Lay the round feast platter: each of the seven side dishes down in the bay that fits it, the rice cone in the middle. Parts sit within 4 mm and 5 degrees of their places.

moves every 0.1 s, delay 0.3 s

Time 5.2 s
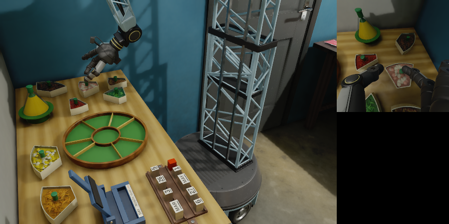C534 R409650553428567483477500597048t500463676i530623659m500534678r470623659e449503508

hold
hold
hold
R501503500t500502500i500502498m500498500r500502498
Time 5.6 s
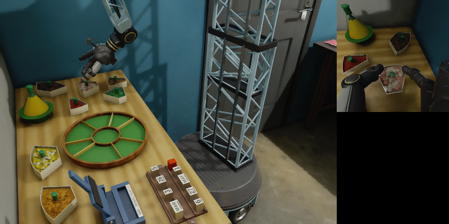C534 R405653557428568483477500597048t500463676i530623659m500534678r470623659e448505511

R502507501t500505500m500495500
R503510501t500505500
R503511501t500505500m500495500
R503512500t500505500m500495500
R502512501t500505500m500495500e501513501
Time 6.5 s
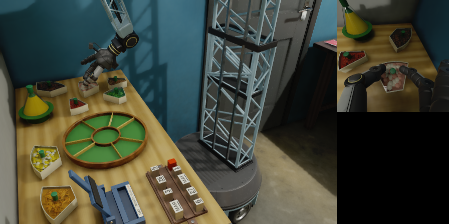C534 R406659557428567483478500597031t500471676i530622660m500526678r470622660e448512512

R500501500t500505500m500495500
Rt500505500m500495500
Rt500505500m500495500
Rt500505500m500495500
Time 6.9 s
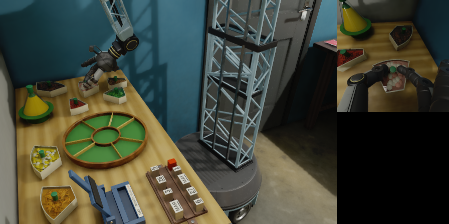C534 R406661557428567483478500597020t500477676i530622660m500520678r470622660e448514512

Rt500504499m500494498
Rt500511495i500499500m500482492r500499500
Rt500519491i500496504m500471485r500496504
Ri500493506m500470484r500493506
R500500500t500521491i500493505m500468484r500493505
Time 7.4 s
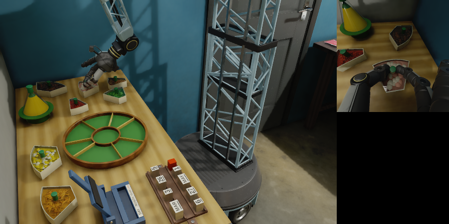C534 R406661557428568483478500597013t500480676i530621660m500517679r470621660e448514512

R500496500i500493505m500468484r500493505
R500489500i500493505r500493505
R502480495500502500500i500493505r500493505e502479492
R506474487500506500500e507471483
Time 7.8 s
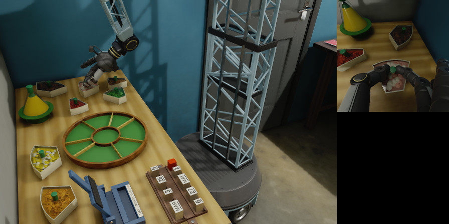C534 R406662557428568483478500597010t500482675i530613667m500516677r470613667e448513512

R510473477500512500500i500498501r500498501e514465473
R512475469500518500500
R514479465500523500500
R515482463500525500500
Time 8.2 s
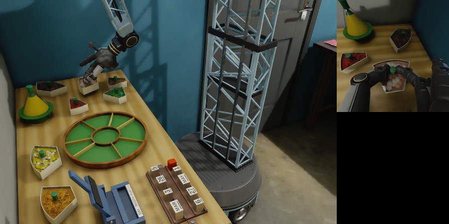C534 R408654554427568487483500598010t500482675i530606671m500516677r470606671e450503506

R515484464500525500500e534469460
R513487465500524500500
R512489466501523500500
R511492468501522500500
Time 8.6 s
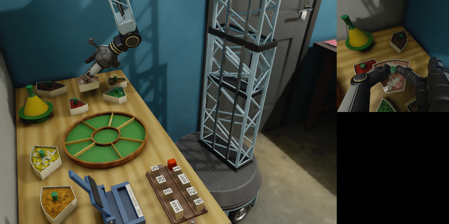C534 R413645541427568510513500599010t500482675i530602674m500516677r470602674e460488492

R511497470500520500500
R509499470500519500500e522495481
R508501470500519500500e509495493
R508505470500519500500e494498506
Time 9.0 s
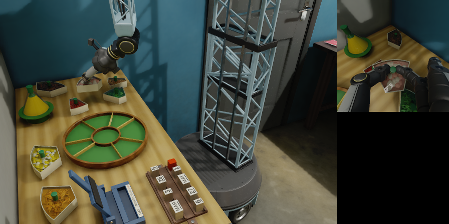C534 R418642529433567532543500590010t500482675i530602674m500516677r470602674e474482479

R509508472500519500500e482503516
R509510468500522500500e474512522
R511511464500525500500e476518520
R512512461500527500500
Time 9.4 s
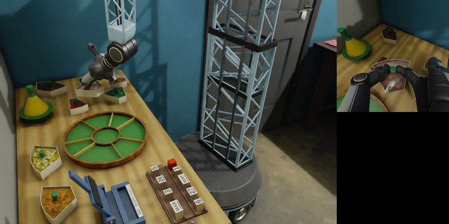C534 R422643517443567547565501576010t500482675i530602674m500516677r470602674e473481480

R512512461500526500500
R512510462500524500500
R512510466500520500500
R510508471499514500500
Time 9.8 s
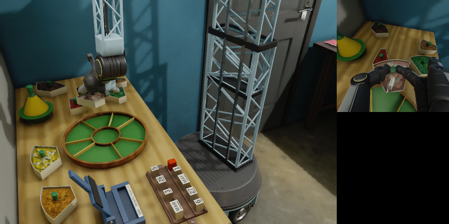C534 R427647503463567564587500550010t500482675i530601674m500516677r470602674e466490486

R509507476499508500500
R506504483
R504503491
hold
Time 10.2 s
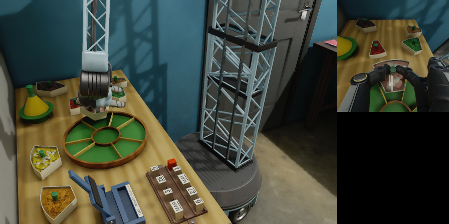C534 R431651489480567571596500527010t500482675i530601674m500516677r470601674e465500486

hold
R499499500
hold
R500500500
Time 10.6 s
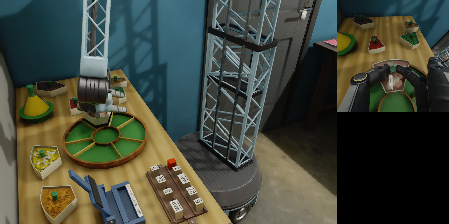C534 R433652486481568571597500525010t500482675i530601674m500516677r470601674e466502485

R499504502500498499500
R499508503
R499511502500498499500
R499511501
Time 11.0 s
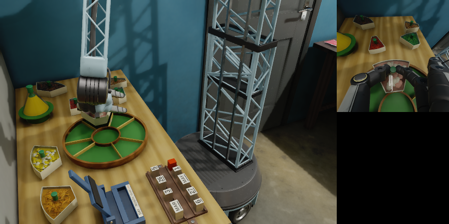C534 R432652486481568571597500526010t500482675i530601674m500516677r470601674e466502485

R500510501
R500507500
R500504499
hold
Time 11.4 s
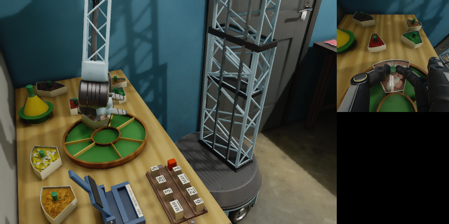C534 R432657487480568571596499528010t500482675i530601674m500516677r470601674e466506485

hold
Rt500518492m500471486
R500501500t500508497i500503498m500486495r500503498
Rt500499500i500501500m500499500r500501500
R500500501m500501500
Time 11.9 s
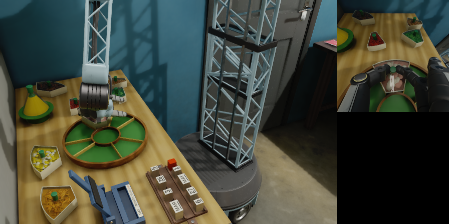C534 R432658487480568571596499528011t500482675i530601674m500516678r470601674e466507485

R500494501
R500486502t500499500
R500478506t500498500i500504498m500501500r500504498
R501474513t500494500i500507495m500505500r500507495
R502476527t500491500i500513491m500509500r500513491
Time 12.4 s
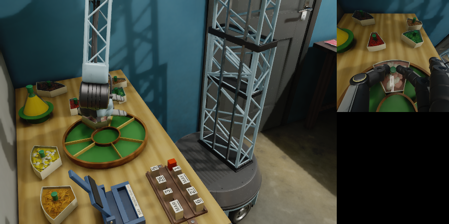C534 R432656487480568571596499528015t500480676i530602674m500518678r470602674e466505485

R503480542499501499500t500488500i500515489m500512500r500515489
R504489556498501499500t500487500i500513490m500512500r500513490
R504497564497502499500i500510492m500509500r500510492
R505504568497502499500i500507494r500507494e486482521
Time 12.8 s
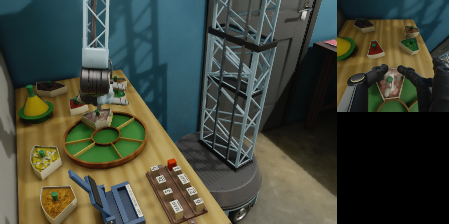C534 R433646497480568570596499528030t500473676i530613666m500525678r470613666e463492489

R505507568497502499500
R505509567497501499500
R505509567497502499500
R504508566497502499500
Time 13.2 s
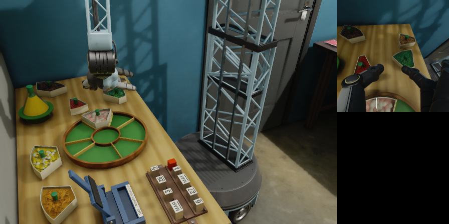C534 R435647523482572567597500526047t500464676i530623658m500534678r470623658e457484498

R504507564497501499500
R503507556497501499500
R503506548
R502506536
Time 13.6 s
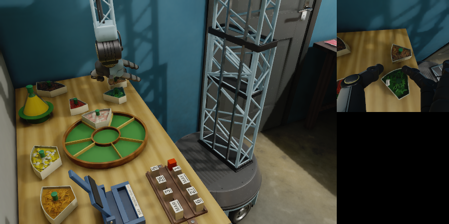C534 R437651549484575564597500524048t500463676i530624657m500534678r470624657e452483506

R502506526
R501504515
R500503507
hold
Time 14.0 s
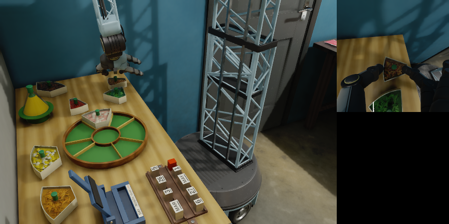C534 R438653565485576563597500524048t500463676i530624657m500534678r470624657e449485510

hold
hold
hold
R500502499t500501500m500498500
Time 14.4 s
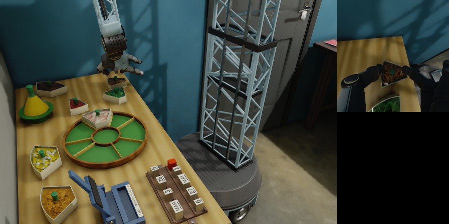C534 R438654567485576564597500524048t500463676i530624657m500534678r470624657e449486510

R501505498t500505500m500495500
R501508498
R500509499m500495500
R500510499t500505500m500495500
R501509500m500495500
R500508499t500504500m500495500
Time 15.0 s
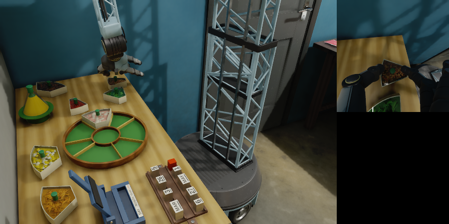C534 R438656566485576564597500524040t500467676i530624657m500530678r470624657e449489510

R500506500t500504500m500495500
R500505500t500504500m500495500
R501504500t500504500m500495500
R500502500t500504500m500495500
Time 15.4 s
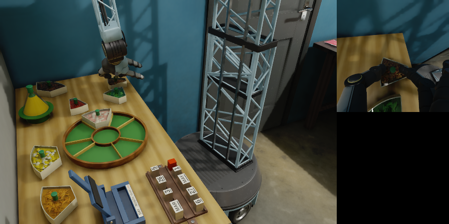C534 R438660566485576564597500524030t500471676i530624657m500525678r470624657e448492510

Rt500504500m500495500
Rt500504500m500495500
Rt500504500m500495500
Rt500504500m500495500
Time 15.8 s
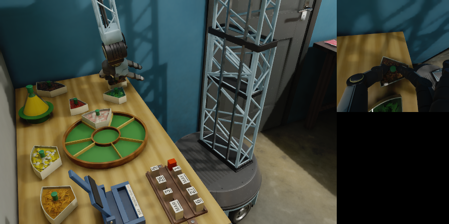C534 R438661566485576564597500524020t500475675i530624657m500519678r470624657e448493510

Rt500503499m500494498
Rt500511496i500494505m500482492r500494505
Rt500519492i500493506m500471485r500493506
Rt500520491i500492506m500469483r500492506
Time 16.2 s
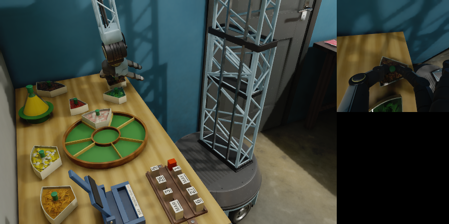C534 R438661566485576564597500524014t500478676i530624657m500516679r470624657e448493510

R500496500t500521491i500492506m500468483r500492506
R500488499i500492506r500492506
R496480496500498500500i500492505r500492505
R490473491500494500500i500492505r500492505
